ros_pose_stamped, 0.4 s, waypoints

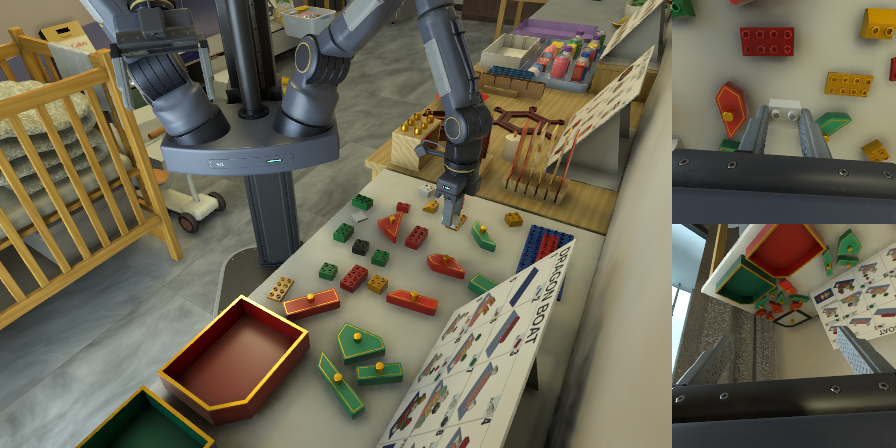R 494 -52 437, 63 12 -77, -19 98 0, 110. L 409 458 89, 0 -1 -100, -74 67 -1, 30. Base. Camera 1154 158 692, -78 4 -63, 8 100 -3
right_pose: {position: {x: 0.4936, y: -0.0518, z: 0.4372}, orientation: {x: -0.091, y: 0.936, z: 0.032, w: 0.337}}
right_gripper: {position: 0.1100}
left_pose: {position: {x: 0.4094, y: 0.4576, z: 0.0888}, orientation: {x: 0.405, y: -0.914, z: 0.003, w: 0.001}}
left_gripper: {position: 0.0304}
base: {forward: 0.0000, left: 0.0000, turn_left: 0.000}

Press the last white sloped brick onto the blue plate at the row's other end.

right_pose: {position: {x: 0.4940, y: -0.0526, z: 0.4368}, orientation: {x: -0.091, y: 0.938, z: 0.031, w: 0.332}}
left_pose: {position: {x: 0.4147, y: 0.5298, z: 0.0868}, orientation: {x: 0.636, y: -0.771, z: 0.003, w: -0.001}}
left_gripper: {position: 0.0004}
base: {forward: -0.0002, left: 0.0002, turn_left: 0.000}
